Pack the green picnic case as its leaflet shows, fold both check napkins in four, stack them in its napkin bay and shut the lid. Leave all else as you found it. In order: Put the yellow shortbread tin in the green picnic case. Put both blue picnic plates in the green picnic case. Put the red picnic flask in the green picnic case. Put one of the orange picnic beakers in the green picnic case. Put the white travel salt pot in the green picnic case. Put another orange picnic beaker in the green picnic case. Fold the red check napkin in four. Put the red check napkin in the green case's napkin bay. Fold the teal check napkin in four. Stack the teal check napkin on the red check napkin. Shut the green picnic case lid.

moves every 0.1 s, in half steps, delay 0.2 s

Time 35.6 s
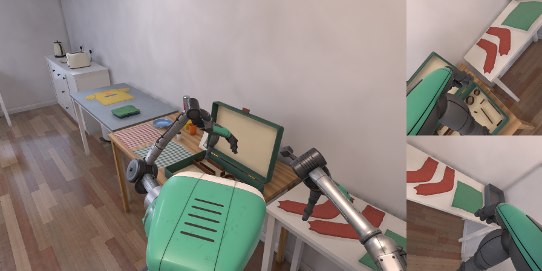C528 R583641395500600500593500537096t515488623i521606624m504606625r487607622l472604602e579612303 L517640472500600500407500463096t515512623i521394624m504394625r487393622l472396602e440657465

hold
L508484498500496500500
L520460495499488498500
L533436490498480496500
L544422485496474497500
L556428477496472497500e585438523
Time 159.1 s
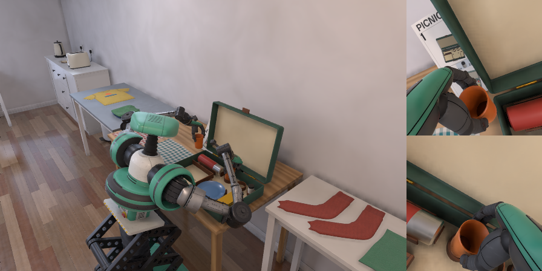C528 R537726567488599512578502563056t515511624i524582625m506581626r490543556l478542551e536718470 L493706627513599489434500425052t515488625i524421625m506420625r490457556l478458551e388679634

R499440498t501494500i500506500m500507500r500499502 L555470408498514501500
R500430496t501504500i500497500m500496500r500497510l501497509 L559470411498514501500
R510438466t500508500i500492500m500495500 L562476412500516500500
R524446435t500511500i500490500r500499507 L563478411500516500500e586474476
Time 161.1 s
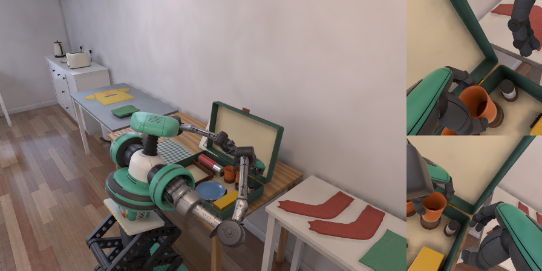C528 R556701518488599512578502563044t515518624i524576625m506577626r490540566l479540560e525703431 L551717552505599484406500467052t515488625i524421625m506420625r490457556l478458551e457675604

hold
hold
L502514499
L504526498498500501500
L502530499e504508498
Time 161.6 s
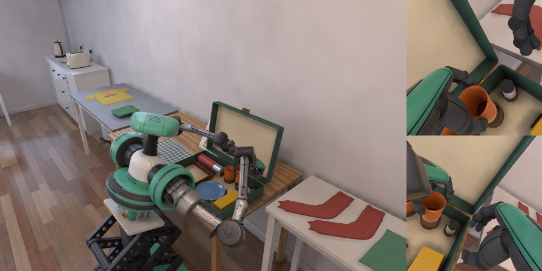C528 R556701518488599512578502563044t515518624i524576625m506577626r490540566l479540560e525703431 L551717552506599484406500467052t515488625i524421625m506420625r490457556l478458551e457675605

L500522500
L500516500
L500516500
L500510500
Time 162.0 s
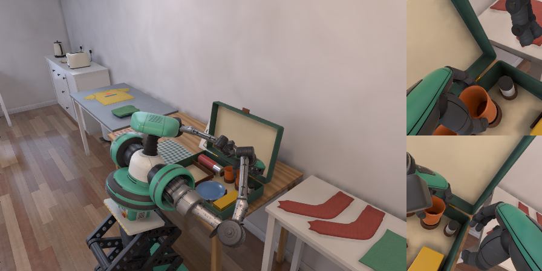C528 R556701518488599512578502563044t515518624i524576625m506577626r490540566l479540560e525703431 L551723552505598483406499467052t515488625i524421625m506420625r490457556l478458551e457677605

hold
hold
L500512500
L499522498t501486498i499507499m500506499
L500506500t500495500i500502500m500502500
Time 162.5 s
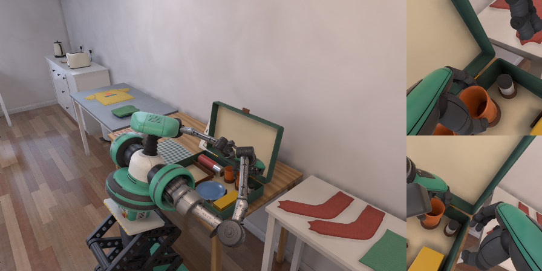C528 R556701518488599512578502563044t515518624i524576625m506577626r490540566l479540560e525703431 L551725552505598483406499467052t515488625i524421625m506420626r490457556l478458551e457678605

L501484502t500501500i500499500m500499500
L500480500500498500500t500501500i500499500m500499500
L500486500t500501500i500498500m500498500
L499478498t500502500i500497500m500497500
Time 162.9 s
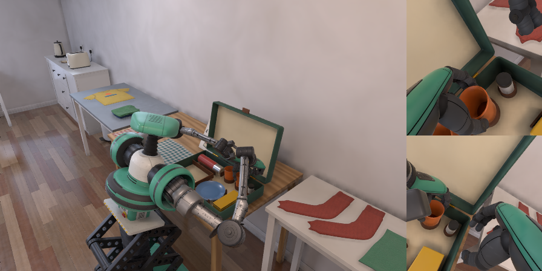C528 R556701518488599512578502563044t515518624i524576625m506577626r490540566l478540560e525703431 L551726552505598483406499467055t515489625i524421626m506419626r490457556l478458551e458679605

L500462500t500505500i500493500m500494500r500501501l500501501
L498452501t500506500i500493500m500494500r500501502
L497448499t500503500r500502506l501502505e499472494
L499446498r500501504l501501503e500470491
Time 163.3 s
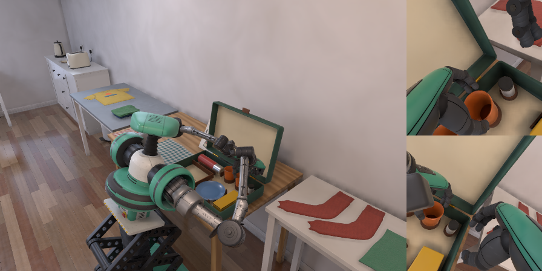C528 R556701518488599512578502563044t515518624i524576625m506577626r490540566l479540560e525703431 L551721552505598483406499466061t515492625i524417626m506415626r490457556l478458551e458677604

L499448498r500502506l501501506e497476495
L500466500r500501505l500501504
Ll500501504
hold
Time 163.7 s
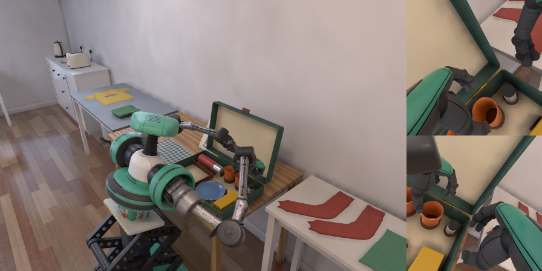C528 R556701518488599512578502563044t515518624i524576625m506577626r490540566l479540560e525703431 L551711552505598483406499466069t515495625i524412626m506411626r490459561l479460555e457671603

Lr500500501
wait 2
R500502500 L500502500
R500504500e493502499 Le497494499
Re488496497 L500502500e494486496
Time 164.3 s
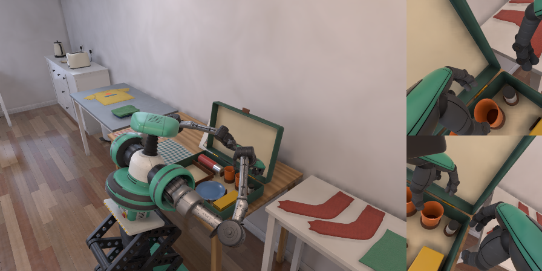C528 R556701518488599512578502563044t515518624i524576625m506577626r490540566l479540560e525703431 L551708552505598483406499466069t515495625i524412626m506411626r490460566l478461559e457671603

Re485490496 Le492476493
Re482488495 Le492476493
R500500500e479486494 Le491474491
Re479482494 L500500500e491474491
